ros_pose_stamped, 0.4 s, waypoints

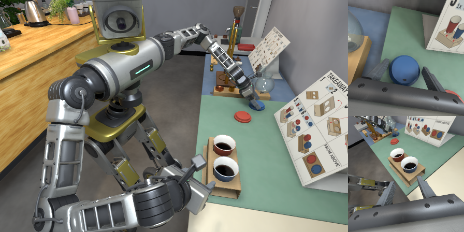R 416 -164 166, 12 80 -59, 99 -15 0, 58. L 461 522 27, 67 17 -72, 25 -97 0, 88. Base. Camera 504 -451 612, -40 67 -62, 86 51 0
right_pose: {position: {x: 0.4161, y: -0.1642, z: 0.1657}, orientation: {x: -0.675, y: -0.581, z: -0.343, w: 0.298}}
right_gripper: {position: 0.0581}
left_pose: {position: {x: 0.4613, y: 0.5222, z: 0.0267}, orientation: {x: -0.920, y: -0.115, z: -0.371, w: 0.045}}
left_gripper: {position: 0.0881}
base: {forward: 0.0000, left: 0.0000, turn_left: 0.000}

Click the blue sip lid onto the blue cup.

left_pose: {position: {x: 0.4618, y: 0.5222, z: 0.0266}, orientation: {x: -0.920, y: -0.115, z: -0.371, w: 0.045}}
left_gripper: {position: 0.0681}
base: {forward: -0.0001, left: 0.0001, turn_left: 0.000}
